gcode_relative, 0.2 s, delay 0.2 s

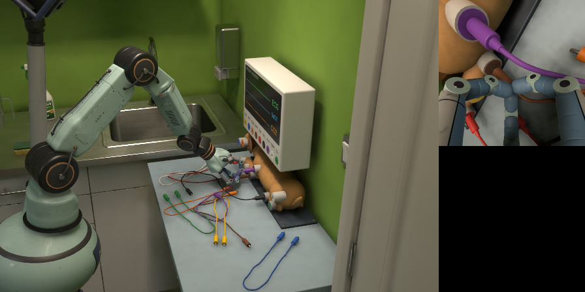R 587 186 25, 71 -4 -71, -71 2 -71, 1, tips 0 -7 129, 9 3 133, -8 4 132. Camera 130 -1302 887, 23 88 -43, 97 -25 -1

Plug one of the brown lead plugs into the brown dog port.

G91 G1 X11.3 Y0.3 Z0.5 A0.0 B0.0 C0.0 S0.0
